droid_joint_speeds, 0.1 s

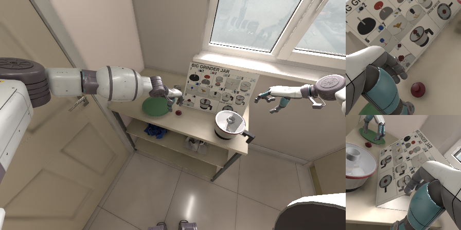R joints 24 81 -26 90 122 -45 -61, 597 -570 980, 13 11 -99, 71 68 17, 50, tips 21 10 153, 21 106 154, 9 55 93. L joints 94 27 -111 92 59 -32 36, 707 -63 896, 2 -2 -100, -67 74 -3, 56, tips 21 -20 154, 33 -96 155, 9 -96 154. Torso joints 550. Base. Camera 128 -6 1524, 63 -5 -78, -7 -100 0

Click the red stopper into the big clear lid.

[0.00, 0.01, 0.00, 0.01, 0.00, 0.01, 0.00, 0.58, 0.000, 0.000, 0.000, 0.000, 0.000, 0.000, 0.000, 0.000, 0.000, -0.15, -0.12, 0.04, -0.12, -0.17, -0.01, 0.10, 0.60, 0.000, -0.039, 0.000, 0.000, 0.021, 0.000, 0.000, 0.039, 0.000, 0.000, 0.000, 0.000, 0.00]
